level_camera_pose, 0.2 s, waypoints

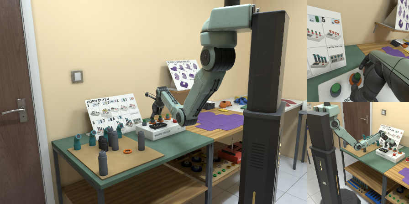R -16 466 1654, -33 94 3, 18 3 98, 36, tips 20 19 136, 20 94 138, 8 52 87, -13 49 77. Base. Camera 584, 0 21 98, 100 2 0
R496616664467594503518503598036t500500500i500500500m500500500r500500500 B500500500

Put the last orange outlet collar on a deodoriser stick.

R493614656467594504521504598036t500500501i499500500m500500501r500500502
